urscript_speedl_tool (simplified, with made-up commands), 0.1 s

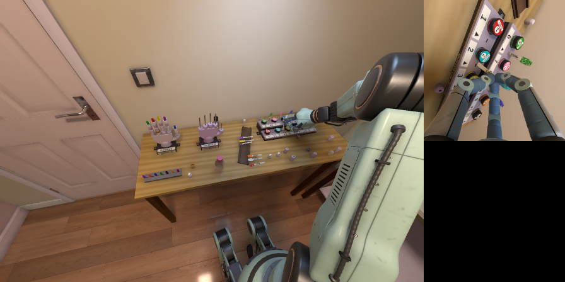R 392 520 554, -31 75 58, -12 -64 76, 0, tips 0 -7 147, 7 4 147, -7 4 148. Base. Camera 1301, 0 77 63, 100 0 0

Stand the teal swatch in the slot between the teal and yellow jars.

speedl(in_tool([-0.034, -0.013, 0.033, -0.04, -0.01, 0.15]), a=5)
rq_move(255)
set_thumb([0.000, 0.000, 0.000])
set_index([0.000, 0.000, 0.000])
set_middle([0.000, 0.000, 0.000])
set_base([0.000, 0.000, 0.00])
